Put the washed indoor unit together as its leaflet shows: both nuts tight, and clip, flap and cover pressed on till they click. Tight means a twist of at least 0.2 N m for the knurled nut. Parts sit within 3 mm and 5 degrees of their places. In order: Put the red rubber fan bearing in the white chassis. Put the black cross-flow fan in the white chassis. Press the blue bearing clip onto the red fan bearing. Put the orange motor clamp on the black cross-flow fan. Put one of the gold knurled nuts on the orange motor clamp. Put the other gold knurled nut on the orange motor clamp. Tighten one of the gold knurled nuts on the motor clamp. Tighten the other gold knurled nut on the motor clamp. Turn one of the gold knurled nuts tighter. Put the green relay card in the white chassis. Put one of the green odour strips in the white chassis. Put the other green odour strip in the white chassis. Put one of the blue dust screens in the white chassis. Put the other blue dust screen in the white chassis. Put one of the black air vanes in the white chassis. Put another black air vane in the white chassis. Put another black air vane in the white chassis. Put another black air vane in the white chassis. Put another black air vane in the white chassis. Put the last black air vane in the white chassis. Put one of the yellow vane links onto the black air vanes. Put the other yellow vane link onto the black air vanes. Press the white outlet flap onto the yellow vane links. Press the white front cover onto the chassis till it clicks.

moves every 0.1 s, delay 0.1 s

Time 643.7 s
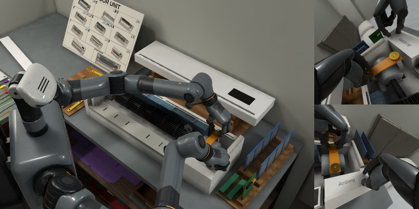C544 R552753431498598517600500510005t517531624i525561625m506544575r487540567e494714336 L561756472502600501425500566014t517472623i525438625m506445623r487460559e459725515

L499500498500517500500i498529486m500515491r500499498
L499500498500505500500t504464484i498527488m500512493
Lt505460480i498529486m500514491r500499499
hold
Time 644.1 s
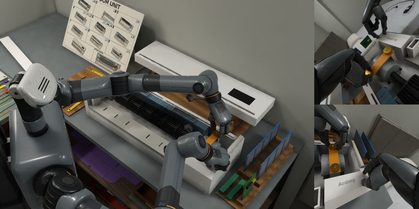C544 R552753431498598517600500510005t517531624i525561625m506544575r487540567e494714336 L561756472503600499443502582013t517472623i525438625m506446623r487459557e462722510

L499500499501500501500t502478493i499515495m500507496
Rt501501500 Lt501500500i500501500m500501500r500501500
Lt500501500i500499500m500499500
Rt501502500 Lt500501500i500499500m500499500
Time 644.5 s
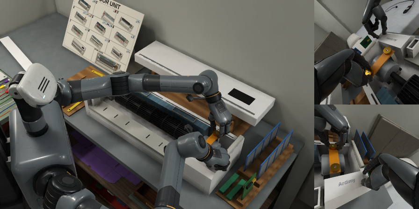C544 R552753431498598517600500510005t517531624i525561625m506544575r487540567e494714336 L561756472503600500443502582016t517474623i525437626m506445624r487459557e462722509

Lt500501499i500498499m500498499
Lt500502499i500498499m500498499
Lt500507500i501492499m500487500r500500504
Lt500508501i501491500m500482501r500501505
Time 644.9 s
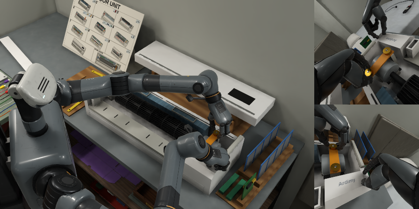C544 R552753431498598517600500510005t517531624i525561625m506544575r487540567e494714336 L561756472503600500443501582021t517476622i525434625m506442623r487459557e462722509

Lt500504501i501494500m500482501r500500507
Lt500499501m500494501r500500506
Lm500501500
Lt500498500
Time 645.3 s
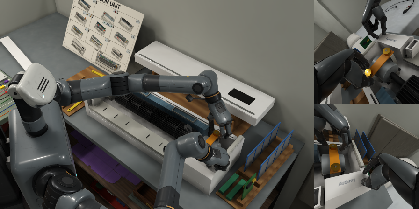C544 R552753431498598517600500510004t517532624i525561625m506544575r487540567e494714336 L560755472502600500443501582038t517480624i526427625m506425625r487460565e462722509

L501500500r500500501
hold
hold
L502500501
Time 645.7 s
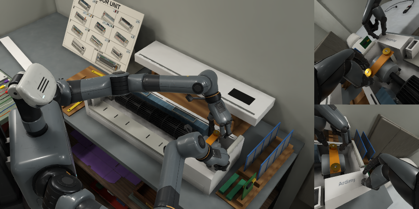C544 R552753431498598517600500510004t517532624i525561625m506544575r487540567e494714336 L560755472502600500443501582036t517479624i526427625m506427624r487460566e462722509

Rt502500501 L502499501
L501499500
L501500500500490500500i500501500
L501501500500472500500
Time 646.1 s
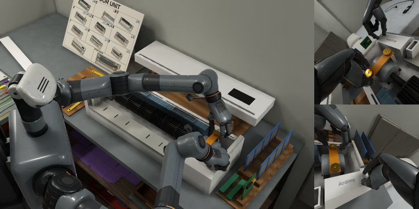C544 R552752431498598517600500510004t517532624i525561625m506544575r487540567e494714336 L560754472502600500441501581036t517479624i526427625m506427624r487460567e462721509

Rt501500500 L500502500500460500500
L500501500499456500500
L501501500499456500500
L502502500500456500500
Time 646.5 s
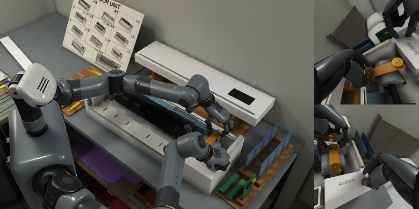C544 R552752431498598517600500510004t517532624i525561625m506544575r487540567e494714336 L560754472501600501406501534035t517479624i526428625m506427624r487460567e458726516

Rt501500499 L502503499500465500500
L502504499500483500500
L502504500
L501503501
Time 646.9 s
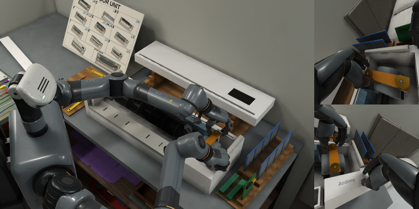C544 R552753431498598517600500510005t517531623i525561625m506544575r487540567e494714336 L560755472501600502400501494035t517479624i526428625m506427624r487460567e459727514

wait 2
Rt501500501
Lt500495500i500505500m500505500
hold
Li499505500
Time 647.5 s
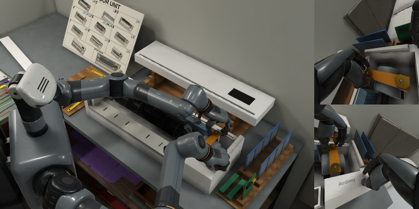C544 R552753431498598517600500510005t517531623i525561625m506544575r487540567e494714336 L560756472501600502400501495031t517477624i526430625m506429624r487460567e459727514

Lt500496500i499505500m500505500
Lt500496500i500505500
Lt500501500i499506500m500505500
Lt500501500i499506500m500505500
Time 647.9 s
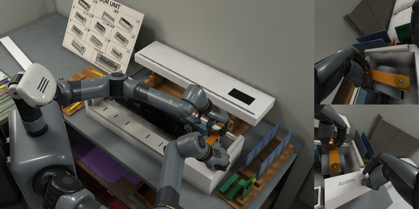C544 R552753431498598517600500510004t517532624i525561625m506544575r487540567e494714336 L560755472501600502400501495022t517474624i525436625m506435624r487460567e459727514

Li500501500m500505500
Lm500505500
Lt500497500i500504499m500501500
Lt502481495i499512496m500507496r500500499
Lt504465487i498520493m500514492r500500497
Lt506455478i498525489m500520488
Lm500520489r500500497
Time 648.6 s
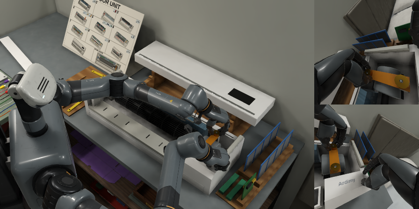C544 R552753431498598517600500510005t517531624i525561625m506544575r487540567e494714336 L560755472501600502400501495017t516473623i525439625m506440624r487460565e459727514

Li498525488m500520489r500500497
Lt507463484i498522491m500518492r500500497
Lm500518491r500500497
Lr500500497
Lt506462483
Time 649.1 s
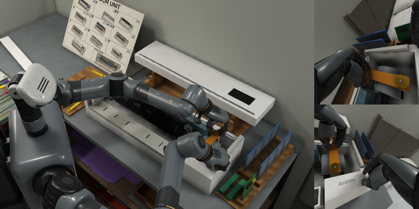C544 R552753431498598517600500510004t517532624i525561625m506544575r487540567e494714336 L560755472501600502400501495016t516472623i525440625m506440624r487460561e459727514

L502502501500507500500t507457478i498526488m500520488r500499498e498496505
L501502501500520500500r500499498
L501502501500530500500m500520489
L501501501500535500500r500499499
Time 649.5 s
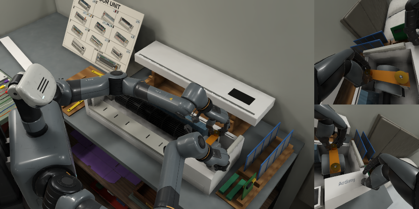C544 R552753431498598518600500510004t517532624i525561625m506544575r487540567e494714336 L560755472501600502400501509016t516472623i525440625m506441624r487459558e458726516

L501501500500536500500
L501501499500536501500
Rt501500500 L501501498500528500500
L500501498499514500500t499459479i498529486m500517490r500499500
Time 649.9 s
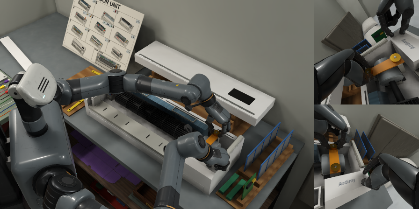C544 R552753431498598517600500510005t516531624i525561625m506544575r487540567e494714336 L560756472502600501418501557014t523471623i525437626m506443624r487458557e458724516

hold
R500507500 L500500497t496459480i497530486m500515491
hold
L500500497500505500500t495459480
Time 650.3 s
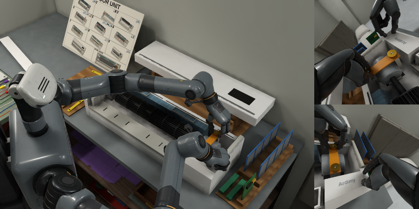C544 R552753431498598517600500510005t516531624i525561625m506544575r487540567e494714336 L560756472502600500425501566014t525471623i525437626m506444623r486457557e459724515

L500500497500511500500
L500500497500515501500
L500501498500515501500t496459479m500516490
L500501498500512500500
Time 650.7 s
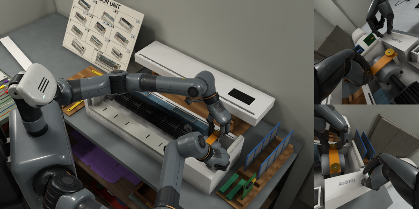C544 R552753431498598517600500510005t516531623i525561625m506544575r487540567e494714336 L560756472502600500434501575014t522471623i525437625m506443624r486457557e461723512

Rt502501500
Lt495459480
Lt494459479i498528487
hold
